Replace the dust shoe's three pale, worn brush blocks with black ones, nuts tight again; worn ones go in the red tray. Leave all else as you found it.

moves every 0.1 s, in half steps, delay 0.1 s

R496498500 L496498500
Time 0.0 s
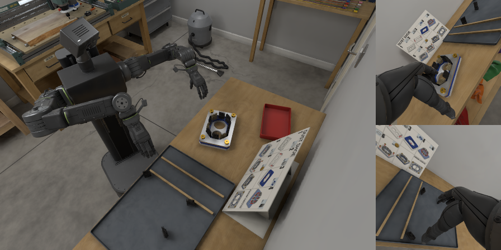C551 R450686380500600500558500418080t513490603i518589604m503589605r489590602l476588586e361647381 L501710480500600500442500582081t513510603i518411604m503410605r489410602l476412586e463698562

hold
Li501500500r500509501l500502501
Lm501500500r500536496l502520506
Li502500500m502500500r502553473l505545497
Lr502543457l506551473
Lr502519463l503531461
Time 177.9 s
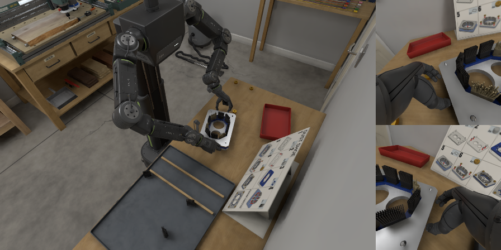C551 R519745417513591540591505459050t512508604i520570606m506571605r491534555l482533550e432660398 L539745478488591460402496519050t512492604i520430605m505429605r492466556l482468551e541685571

R504498518 L494498486
Ri502500500
Ri502500500 Lt504500501i502499501
Rt505499501 Lt505500501
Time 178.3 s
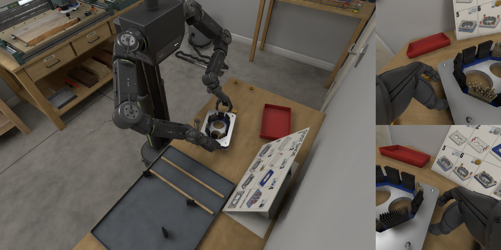C551 R519745418513591539591505459049t509508604i517571605m506571605r491534555l482533550e432661398 L539745477489591460402496519049t509492604i517430605m505429605r492466556l482468551e541685569

Rt506499501 Lt506501501i504499501
Rt507499501i504500500 Lt507501500
R502500510t508499501i505500500 Lt508501500i505499500
R502496510t509499501 L496494492t509501500
R502490510t509499501 L494488492
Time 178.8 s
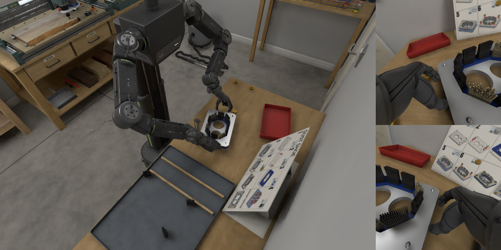C551 R519744418513591539591505459049t509509605i518571605m506571605r491534555l482533550e432660398 L539745477489591460402496518050t509492604i518430605m505429605r492466556l482468551e541685569

R502484512t510499500i505500500 L494482492t510501500
R502478512 L494476492i505499500
R502474514t505499500i503499500m500499500 L494474492t511501500i506499500
R502472514t504500500i502499500r500500499l501500499 L496472492t511501501
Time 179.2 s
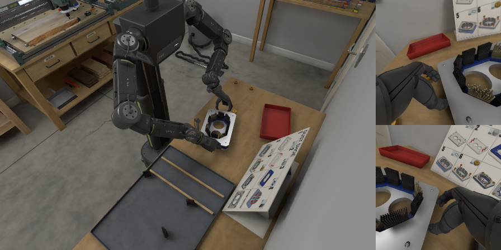C551 R519742417513591539591505458049t510509604i518571605m506571605r491534555l482533550e431660398 L539743477489591461402496519050t510491604i518429605m505429605r492466556l482468551e541684570

R502466514t503500500 L496464492t512502501i506500500
R502458512 L496458492
R502452512 L496450492
R502448514 L494448492t511502500i505500501
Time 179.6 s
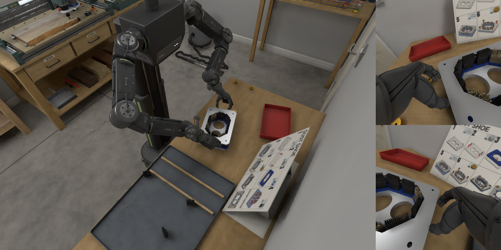C551 R519737417513591539591504458048t507510604i517572605m506570605r491534555l482533549e430657397 L539737477489591460402496519050t512492605i521429605m505429605r492466556l482468551e543683570

R502448514 L494446492i504500501e516484494
R502450514 L494450492
R502462516 L496462492
hold
